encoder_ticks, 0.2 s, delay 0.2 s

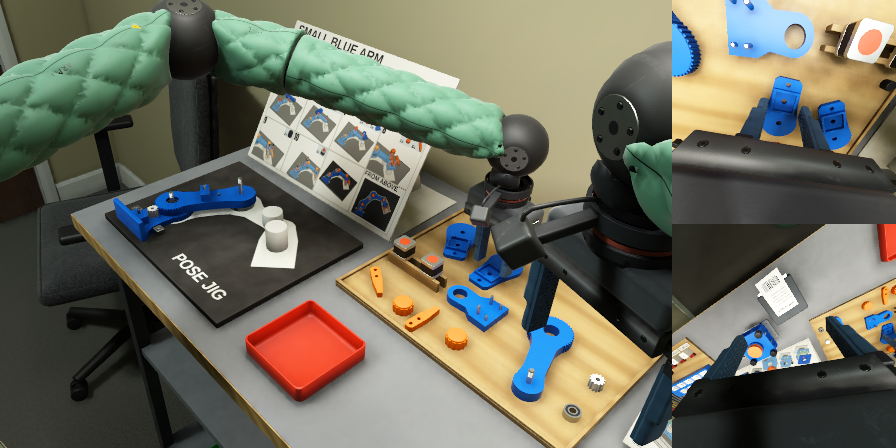R joints 112 71 -86 132 -69 103 -99, 525 -332 299, 0 0 -100, 32 95 0, 110. L joints 97 17 -107 80 99 -76 56, 878 -43 41, 0 0 -100, 8 100 0, 43. Torso joints 608. Base. Camera 160 -435 663, 56 59 -58, 73 -68 1
3319,2858,1065,3545,1264,3221,927,110,3156,2240,830,2953,3180,1178,2683,43,608,0,0,2048

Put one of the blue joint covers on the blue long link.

3319,2858,1065,3545,1264,3221,927,110,3148,2240,829,2951,3173,1184,2683,43,608,0,0,2048
